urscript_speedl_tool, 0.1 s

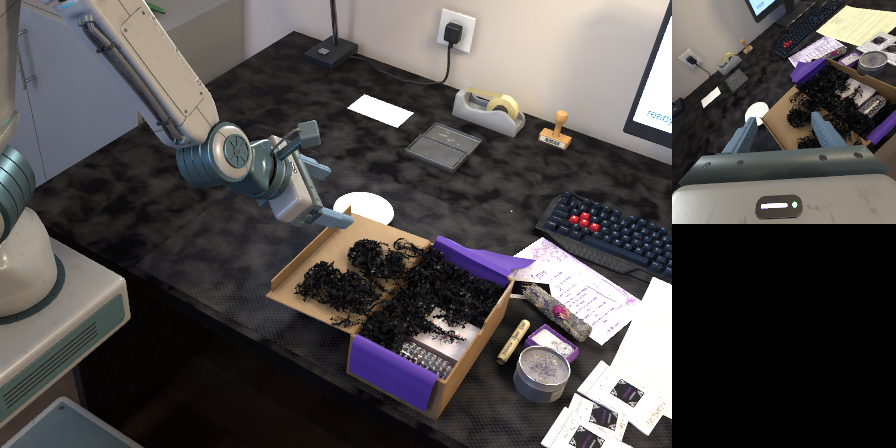R 41 666 861, 66 59 47, 38 27 -88, 78. Camera 1645, 4 64 77, 100 -7 0

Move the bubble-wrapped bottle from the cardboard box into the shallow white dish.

speedl(in_tool([0.025, 0.129, 0.045, -0.61, -0.12, 0.33]), a=5)
rq_move(81)
